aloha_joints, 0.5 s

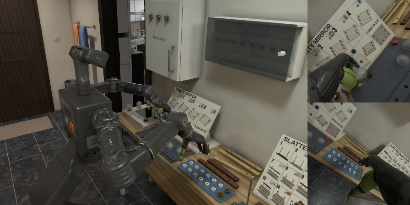R joints 92 112 -76 128 -92 68 -161, 322 -442 207, -1 0 -100, 100 -1 -1, 96, tips 15 -12 123, 21 106 124, 4 106 125, -13 107 122, -28 104 102. L joints 82 29 -83 103 53 -73 57, 519 28 120, 0 0 -100, -94 35 0, 22, tips 15 -21 125, 15 -73 125, 7 -44 63, -10 -42 57, -22 -42 51. Torso joints 356. Base. Camera -329 -1118 831, 51 77 -38, 83 -56 0
[1.425, 0.499, -1.445, 1.800, 0.927, -1.279, 0.993, 0.23, 0.015, -0.021, 0.125, 0.015, -0.073, 0.125, 0.007, -0.044, 0.063, -0.010, -0.042, 0.057, -0.022, -0.042, 0.051, 1.599, 1.950, -1.318, 2.234, -1.598, 1.190, -2.815, 1.00, 0.015, -0.012, 0.123, 0.021, 0.106, 0.124, 0.004, 0.106, 0.125, -0.013, 0.107, 0.122, -0.028, 0.104, 0.102, 0.356, 0.000, 0.000, 0.000]

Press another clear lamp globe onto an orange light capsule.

[1.411, 0.858, -1.426, 1.936, 1.026, -1.170, 0.819, 0.08, 0.016, -0.033, 0.122, 0.016, -0.060, 0.123, 0.007, -0.044, 0.063, -0.010, -0.043, 0.056, -0.022, -0.042, 0.051, 1.599, 1.950, -1.318, 2.230, -1.596, 1.191, -2.820, 1.00, 0.015, -0.012, 0.123, 0.021, 0.106, 0.124, 0.004, 0.106, 0.125, -0.013, 0.107, 0.122, -0.028, 0.104, 0.102, 0.355, 0.000, 0.000, 0.000]
